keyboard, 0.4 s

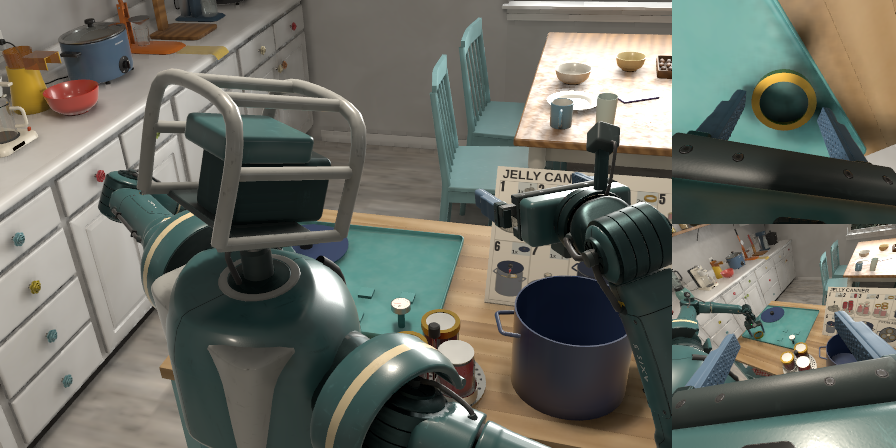R 198 423 767, -19 24 95, 98 -1 20, 110. L -210 972 1344, 0 100 0, -92 0 -38, 84. Base. Camera 1876, -4 51 86, 100 8 0

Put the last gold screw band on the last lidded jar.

L> f13
